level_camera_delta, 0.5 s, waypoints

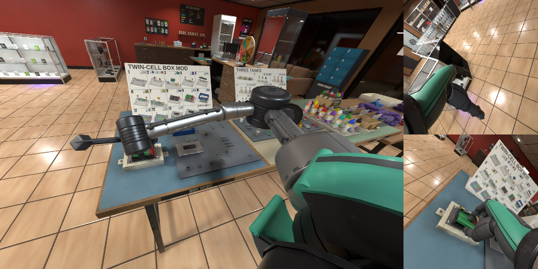R -171 339 339, -6 98 18, -29 -19 94, 10, tips 16 31 125, 16 66 125, 6 45 62, -10 43 56, -22 41 51. L -542 97 -5, 0 100 0, 95 0 -31, 96, tips 15 12 123, 21 -106 124, 4 -106 125, -13 -107 122, -28 -104 102. Base. Head -40 30. Camera 395, 5 59 81, 100 -9 0

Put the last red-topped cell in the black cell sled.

R499493502483500495502t499498500i499499500m500498507r500498506l500498505 L500500500 B500500500
